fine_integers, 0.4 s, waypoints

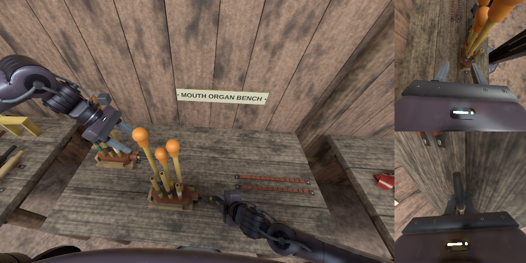R 350 -70 56, 53 37 -76, -82 0 -57, 19. L 421 249 322, -3 -59 -81, -100 4 1, 52. Base. Camera 131 7 733, 65 5 -76, 8 -100 0
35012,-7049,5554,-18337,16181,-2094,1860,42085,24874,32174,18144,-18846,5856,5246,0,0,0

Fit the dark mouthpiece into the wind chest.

35045,-5848,4944,-18321,16180,-2120,0,42129,24811,32180,18163,-18897,5913,5246,1,-10,-2
